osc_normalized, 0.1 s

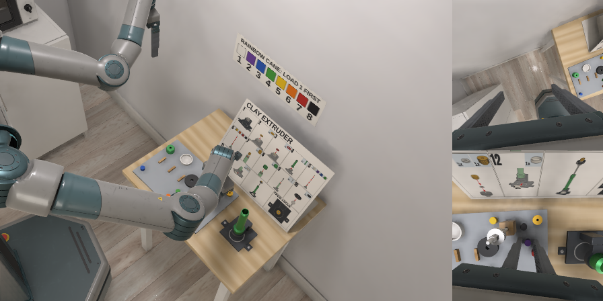R 675 -260 27, 0 0 -100, 6 -100 0, 30. L 675 308 310, 0 0 -100, 0 -100 0, 128. Base. Camera 146 -857 1434, 39 44 -81, 85 -51 13

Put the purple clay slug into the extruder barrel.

[0.000, 0.003, -0.003, 0.000, 0.000, 0.000, 0.78, 0.000, 0.000, 0.000, 0.000, 0.000, 0.000, -1.00, 0.000, 0.000, 0.000]
